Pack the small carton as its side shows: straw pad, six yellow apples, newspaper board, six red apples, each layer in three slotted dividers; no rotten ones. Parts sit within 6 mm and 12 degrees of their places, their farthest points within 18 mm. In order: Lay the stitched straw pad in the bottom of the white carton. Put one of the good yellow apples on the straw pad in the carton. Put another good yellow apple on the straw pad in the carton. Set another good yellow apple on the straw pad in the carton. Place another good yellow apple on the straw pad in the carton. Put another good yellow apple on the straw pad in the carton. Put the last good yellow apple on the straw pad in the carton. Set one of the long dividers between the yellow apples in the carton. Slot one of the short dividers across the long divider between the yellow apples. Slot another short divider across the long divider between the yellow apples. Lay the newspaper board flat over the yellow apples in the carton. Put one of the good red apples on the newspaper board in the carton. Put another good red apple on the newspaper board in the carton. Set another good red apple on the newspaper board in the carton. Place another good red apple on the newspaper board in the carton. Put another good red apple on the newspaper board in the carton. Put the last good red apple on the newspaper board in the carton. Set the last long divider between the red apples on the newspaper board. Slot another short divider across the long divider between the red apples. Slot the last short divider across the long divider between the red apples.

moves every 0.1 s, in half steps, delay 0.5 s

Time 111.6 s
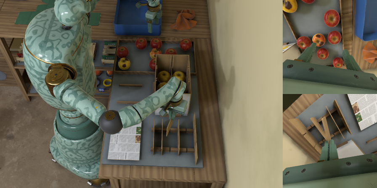C552 R528808467500600501410500544002e467758428 L509815621500600500544500590076e454765667

R502458585500536500500
R503468589500536500500
R503480593500536498500
R502494597502536498500
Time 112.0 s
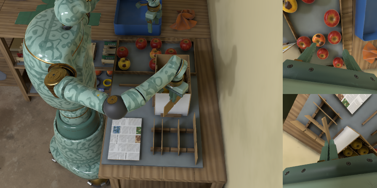C552 R528792481500600501426499567002e472745439 L509815621500600500544500590076e454765667

R503506593502536500500
R503518593500536500500
R503528591500536498500
R501534593500536498500
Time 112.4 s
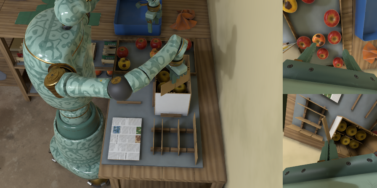C552 R529784500499600501448499585002e476737454 L509815621500600500544500590076e454765667

R501534587500534498500e513524576
R502528579502532498500e512534565
R502522562502526500500e509534555
R502514540500516500500e502524540
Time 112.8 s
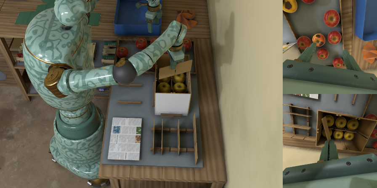C552 R530787521499600501473499596002e480737471 L509815621500600500544500590076e454765667

R500508522500508498500e502516520
Re502506504
hold
hold
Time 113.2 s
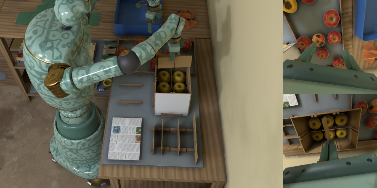C552 R530793540500600501499499600002e482743487 L509816621500600500544500590076e454765667

R498498500
R498500500
R494504499
R492508497
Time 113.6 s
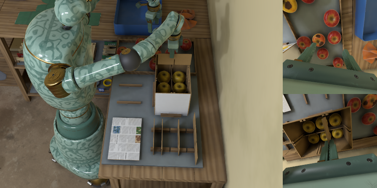C552 R530795544500600501505499600002e482744489 L509815621500600500544500590076e454765667

R494510497
R496510500
R496510500
R496510500
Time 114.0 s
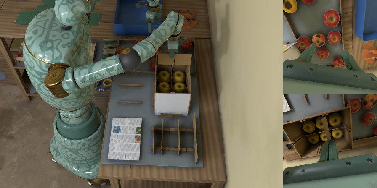C552 R530795544500600501504499600002e482744489 L509815621500600500544500590076e454765667

R496510500
R498510500
R498510500
R498510500
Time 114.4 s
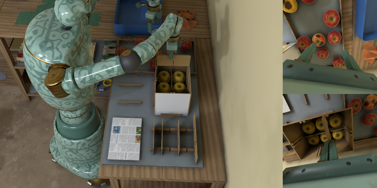C552 R529798544500600501504499600002e482745488 L509815621500600500544500590076e454765667

R500510500
R500510500
R498510500
R498506500
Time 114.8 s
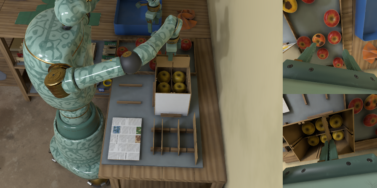C552 R529800544500600501504499600002e483746487 L509815621500600500544500590076e454765667

hold
hold
R498510500
R498524500
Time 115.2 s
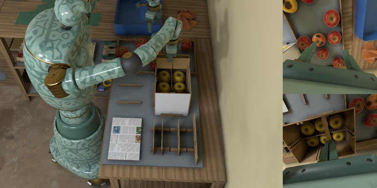C552 R529803544500600501504499600002e483748487 L509815621500600500544500590076e454765667

R500544500
R500560500
R498568500
R498568500
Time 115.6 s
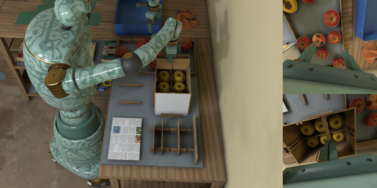C552 R529804544500600501504499600002e483748487 L509815621500600500544500590076e454765667

R498570502
R498570502
R500568502
R500568502
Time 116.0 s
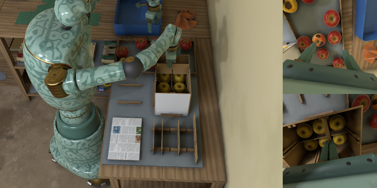C552 R529816544500600501504499600002e485755486 L509815621500600500544500590076e454765667

R498558502
R498544502
R498530502
R498522502
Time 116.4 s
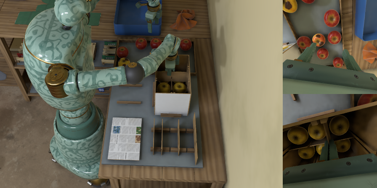C552 R529831544500600501505499600002e485764487 L509815621500600500544500590076e454765667

R498514502e500502504
hold
hold
hold
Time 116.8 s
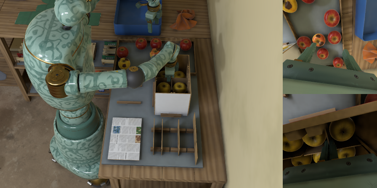C552 R529841544501600501505499600002e485770488 L509815621500600500544500590076e454765667

R498508502
R498502502502498502511
R498500502
hold
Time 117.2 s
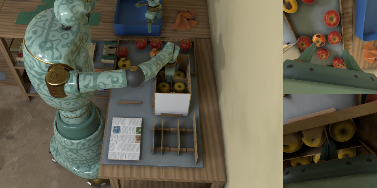C552 R529841544501600501505499600002e485769488 L509815621500600500544500590076e454765667

hold
hold
R500486500
R500474498500500500511
R499460494500496498500
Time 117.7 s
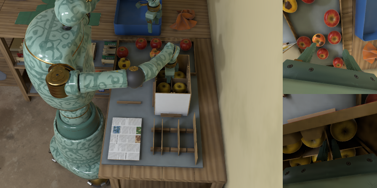C552 R529841544500600502504498600013e485770488 L509816621500600500544500590076e453765667

R499450488500490498500
R501448470500480500500
R503448450500470502500
R504450438500466500500
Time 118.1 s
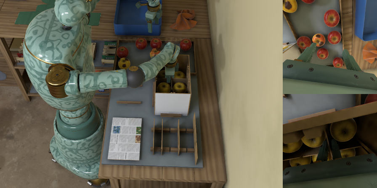C552 R529839544500600502504498600013e485768487 L509815621500600500544500590076e454765667

R503452434500464500500
R503454430498464500500
R503458428498464502500
R505460428500464502500
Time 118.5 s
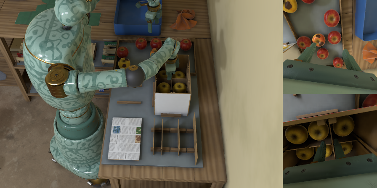C552 R529829539500600502492498600024e486762479 L509815621500600500544500590076e454765667

R507460426500464500500
R507464426500464500500
R510470425500464500500
R512482423498464500500
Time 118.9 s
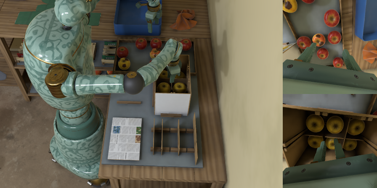C552 R530818525501600502466499594024e484758466 L509815621500600500544500590076e453765667

R512494421498464502500
R512512423500466502500
R512528425500466500500
R509540429500464500500
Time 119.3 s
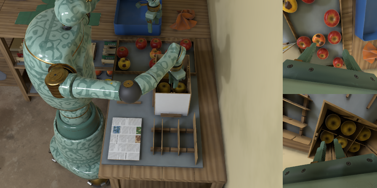C552 R532810508500600502441498581024e481756453 L509815621500600500544500590076e453765667

R507544432500464500500
R505548432500464498500
R505548432498464498500
R504546436498464500500
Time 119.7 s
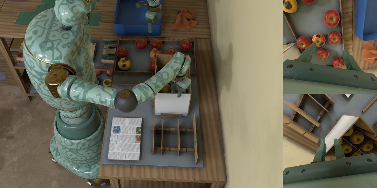C552 R535811491500600502421498562024e478761444 L509815621500600500544500590076e453765667

R504546438500464500500
R502544440500466498500e482524478
R501538446500472498500
R500526462500480500500
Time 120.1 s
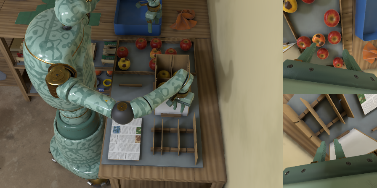C552 R537821476500600502407499538024e474770437 L509815621500600500544500590076e453765667

R500516478500488500500
R501506490
R498502496500498500500
hold
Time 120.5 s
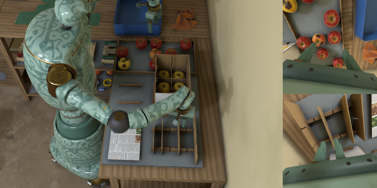C552 R538831462500600502401500513024e470775433 L509815621500600500544500590076e453765667

hold
hold
hold
R498508500
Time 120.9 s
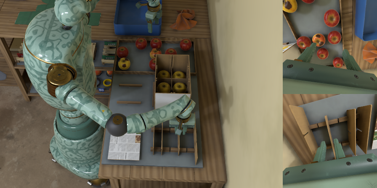C552 R538834458500600502400500505024e470777432 L509815621500600500544500590076e453765667

R496518498
R494530497
R494536497
R496534500498502500500
R500524500
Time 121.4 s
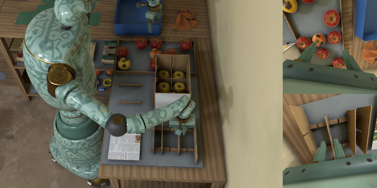C552 R538835458500600502400500504024e470777432 L509815621500600500544500590076e453765667

R498512500
R498502500
hold
hold
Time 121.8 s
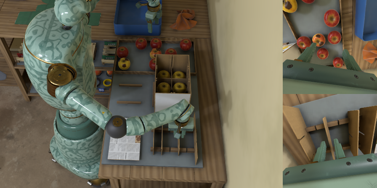C552 R537842457500600501400500505024e469781432 L509815621500600500544500590076e453765667

R500500500500500500476
hold
hold
hold
R498492502
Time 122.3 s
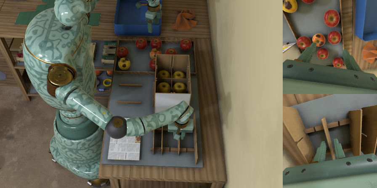C552 R537844457500600501400500505024e469782432 L509815621500600500544500590076e453765667

R498480502
R498464500502498500500
R498454500502494500500
R498444504500486500500
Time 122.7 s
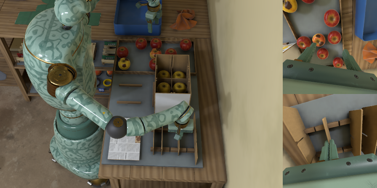C552 R537844457500600501400500505002e469782432 L509815621500600500544500590076e453765667

R497436510500476500500
R498430516500468500500
R498428522500464500500
R497428526500464500500
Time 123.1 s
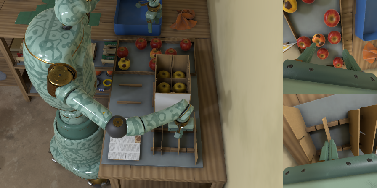C552 R537839457500600502400500504002e469779431 L509815621500600500544500590076e453765667

R497430530500464500500
R498430536500464500500
R498432540500464500500
R498436544500464500500
